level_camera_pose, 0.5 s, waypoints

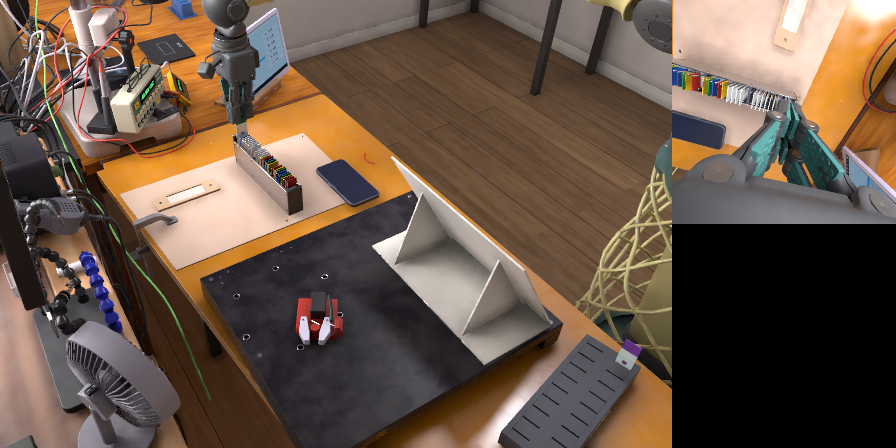R -203 688 1113, 0 100 0, -58 0 82, 0. Base. Camera 824, 0 67 74, 100 1 0
R449672528500600500442500582000 B500500500

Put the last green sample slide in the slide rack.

R450679528500600500442500582000
